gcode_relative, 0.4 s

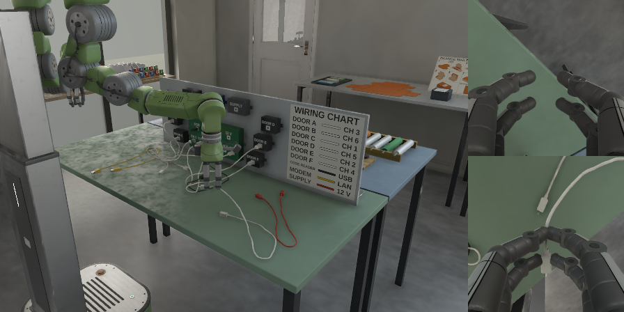R 214 -572 121, 0 0 -100, -72 -69 0, 0, tips 19 -3 146, 18 6 147, -18 11 146, -18 -12 146. L 348 503 186, 0 0 -100, 72 69 0, 24, tips 19 20 147, 18 -20 147, -18 -20 147, -18 21 147. Base. Camera -581 -1344 665, 70 60 -37, 65 -76 0

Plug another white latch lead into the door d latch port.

T1 G91 G1 X42.0 Y13.9 Z17.4 A0.2 B0.1 C39.3 S0.4
T1 M100 (thumb) 0.1 -1.0 0.8
T2 G91 G1 X0.0 Y0.0 Z0.0 A0.0 B0.0 C0.0 S24.0
